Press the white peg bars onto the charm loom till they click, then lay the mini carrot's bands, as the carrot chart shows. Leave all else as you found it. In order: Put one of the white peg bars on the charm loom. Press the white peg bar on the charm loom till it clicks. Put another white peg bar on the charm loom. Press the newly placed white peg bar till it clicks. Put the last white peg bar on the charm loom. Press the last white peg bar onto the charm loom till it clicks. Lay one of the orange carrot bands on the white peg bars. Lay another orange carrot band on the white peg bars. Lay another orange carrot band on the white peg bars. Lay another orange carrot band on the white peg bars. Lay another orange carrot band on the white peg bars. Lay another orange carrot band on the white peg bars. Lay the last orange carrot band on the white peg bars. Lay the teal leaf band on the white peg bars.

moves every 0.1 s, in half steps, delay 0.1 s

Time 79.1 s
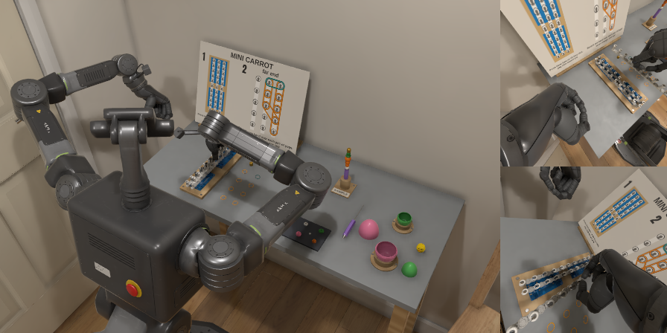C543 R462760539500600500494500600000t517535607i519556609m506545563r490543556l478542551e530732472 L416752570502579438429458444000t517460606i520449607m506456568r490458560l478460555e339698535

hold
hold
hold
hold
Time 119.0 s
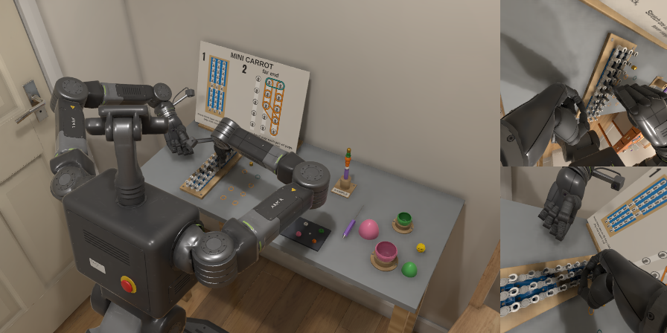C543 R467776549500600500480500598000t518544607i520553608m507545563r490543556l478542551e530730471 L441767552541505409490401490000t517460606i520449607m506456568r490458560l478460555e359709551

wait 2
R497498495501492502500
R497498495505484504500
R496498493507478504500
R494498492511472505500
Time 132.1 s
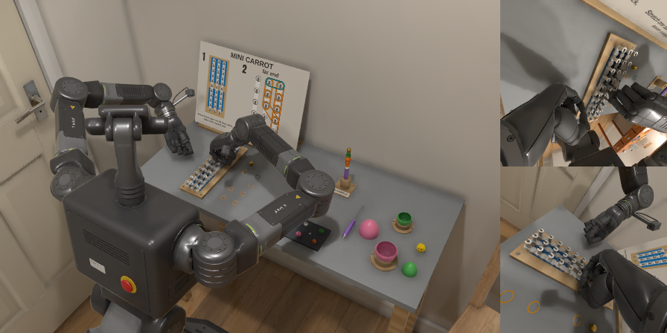C543 R468777546497600503418496558000t518544607i520553608m507545563r490543556l478542551e533735468 L441767552541505409490401490000t518460605i520448607m506456568r490458560l478460555e359709551

R498502493500494500500
R498502491500494500500
hold
hold
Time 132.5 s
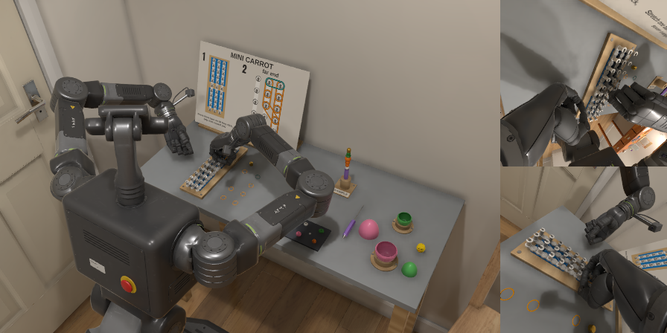C543 R468777546497600503417496555000t518544607i520553608m507545563r490543556l478542551e533735468 L441767552541505409490401490000t518460605i520448607m506456568r490458560l478460555e359709551

hold
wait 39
R500502492
R503502490
R505502489
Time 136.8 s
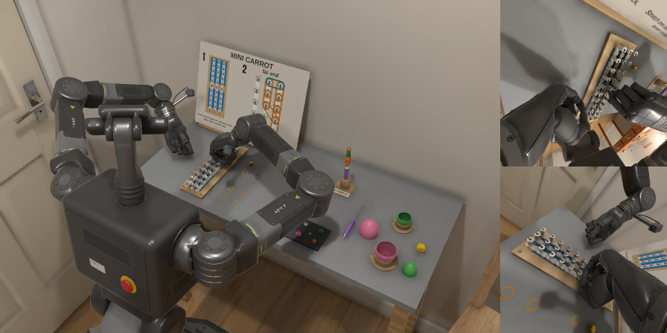C543 R468777546497600503416496555000t518544607i520553608m507545563r490543556l478542551e533735468 L441767552541505409490401490000t518460605i520448607m506456568r490458560l478460555e359709551

R503500488
Li500502500
R500500492
hold
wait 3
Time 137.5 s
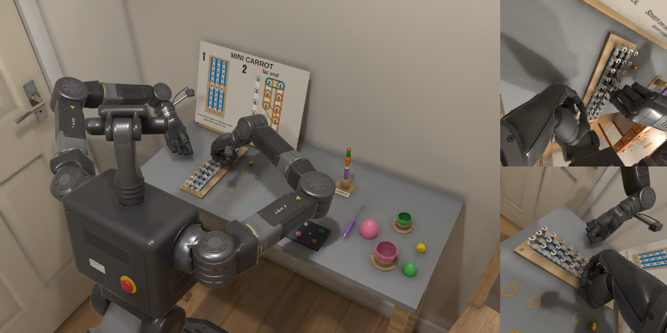C543 R469777546497600503416496555000t518544607i520553608m507545563r490543556l478542551e533736468 L441767552541505409490401490000t518460605i520449608m506456568r490458560l478460555e359709551

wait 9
R501498496500500500500
hold
R499498496
hold
hold
Rt501509494i501491494m500500501
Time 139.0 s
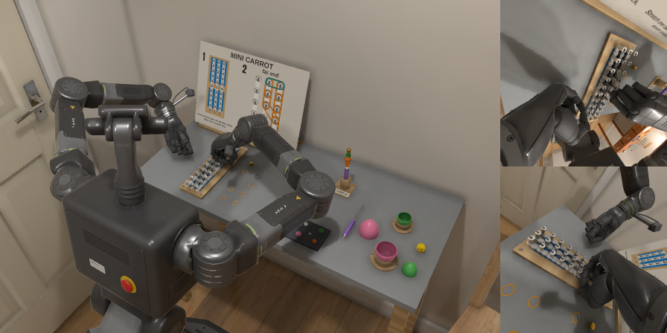C543 R469777546497600503416496555000t518544607i520553608m507545563r490543556l478542551e533736468 L441767552541505409490401490000t518460605i520449608m506456568r490458560l478460555e359709551

Rt500502497i500497497m500499505r500500503l500499501
Rt500493499i499505499m500501507r500497505l501499504
Rt499489501i497508500m500499510r500498505l501498505
Rt500489501i498508500l500499504 Li500501499
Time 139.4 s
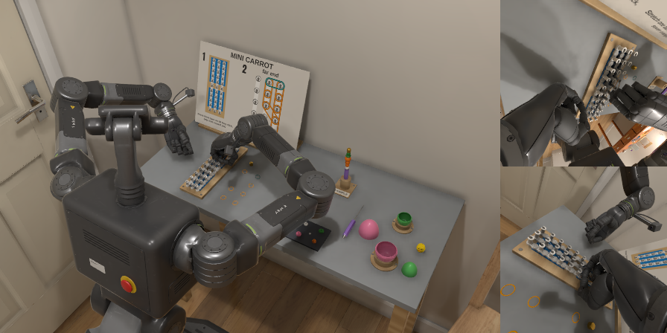C543 R469777546497600503416496555000t518541605i519556608m507544568r490541560l478541554e533736468 L441767552541505409490401490000t518460605i520449608m506456568r490458560l478460555e359709551

Rt500494500r500500502
Ri499501499r500500502l500500502
Rr500500502
Rr500500502
Ri500499499r500500502l500500501
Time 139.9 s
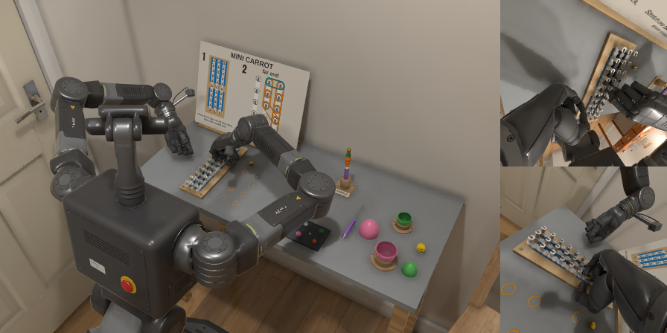C543 R469777546497600503416496555006t518533606i518563608m507543574r490540564l478540558e533736468 L441767552541505409490401490000t518460605i519448607m506456568r490458560l478460555e359709551

Ri500498499r500500502
Rt500501501
Ri500497499l501499501
hold
Ri500497499
hold
hold
Ri500497499
hold
hold
hold
Ri500498498
hold
hold
hold
Ri500498499
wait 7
R496500493
R494500492
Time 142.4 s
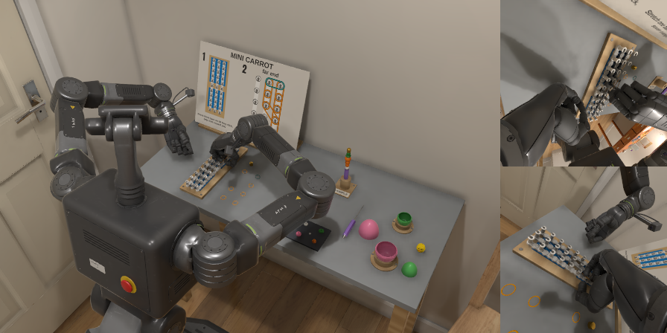C543 R469777546497600503416496555004t518534607i518561608m507543574r490540566l479539559e533736468 L441767552541505409490401490000t518460605i519448607m506456568r490458560l478460555e359709551

R494500492
R493500494i500498500
R491500495
hold
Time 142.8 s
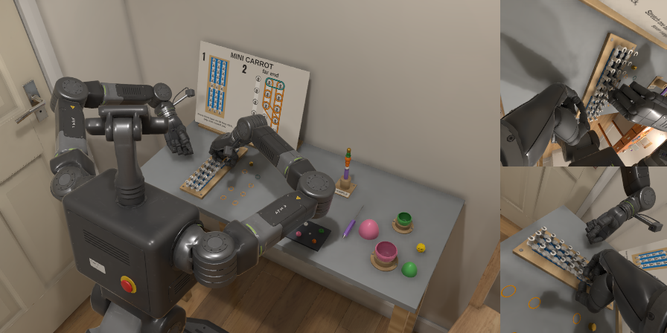C543 R469777546497600503417496555003t518534607i518560608m507543574r490540566l479539559e533736468 L441767552541505409490401490000t518460605i519448607m506456568r490458560l478460555e359709551

R493498494
hold
R495498495498498499500i500500499
hold
hold
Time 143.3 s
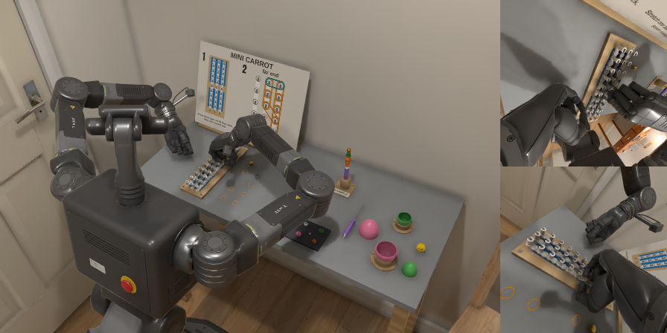C543 R468777546497600503416496555003t518534607i518560608m507543574r490540566l479539559e533736468 L441767552541505409490401490000t518460605i519448607m506456568r490458560l478460555e359709551

R496500493
hold
Ri500500499
hold
R498498491499500502500
R501498490
R503500490501500504500
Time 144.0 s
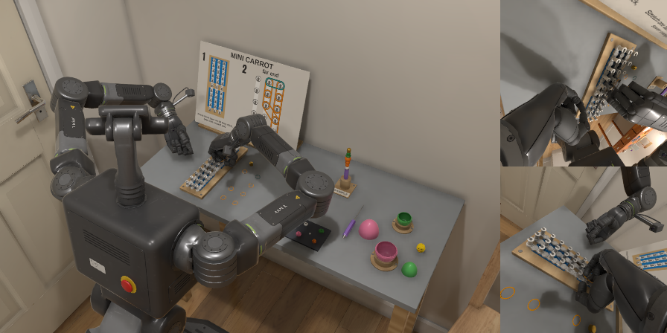C543 R468777546497600503416496555004t518534607i518561607m507543574r490540566l479539559e533736468 L441767552541505409490401490000t518460605i519448607m506456568r490458560l478460555e359709551

R503500488i500499500
R503500488503498505500
R501500490504498507500
R500502492506500510500i500498499
